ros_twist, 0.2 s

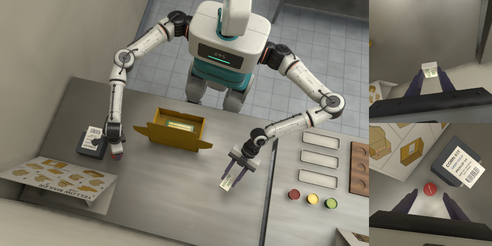R 645 -325 912, 11 -14 -98, -79 -62 0, 85. L 593 230 974, 65 -16 -74, 25 97 1, 44. Base. Camera 872 119 2272, -33 -13 -93, -37 93 0

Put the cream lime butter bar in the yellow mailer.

right_twist: {linear: {x: 0.000, y: 0.000, z: 0.000}, angular: {x: 0.00, y: 0.00, z: 0.00}}
right_gripper: {position: 0.085}
left_twist: {linear: {x: -0.263, y: 0.031, z: 0.005}, angular: {x: -0.02, y: -0.01, z: -0.75}}
left_gripper: {position: 0.034}
cmd_vel: {linear: {x: 0.000, y: 0.000}, angular: {z: 0.00}}
